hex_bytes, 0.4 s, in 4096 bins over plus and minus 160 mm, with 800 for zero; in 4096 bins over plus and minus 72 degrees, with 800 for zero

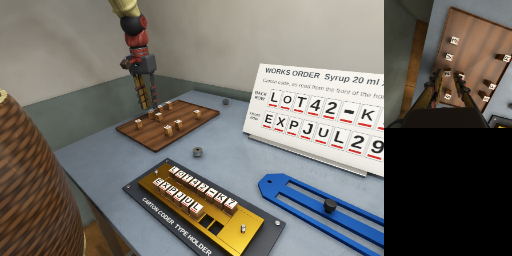R -191 296 754, 0 100 -1, 92 0 -39, 30. Base. Camera 370, -4 49 87, 100 9 0

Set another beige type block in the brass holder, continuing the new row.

8047FD8797FF7FF7F2C53800800800
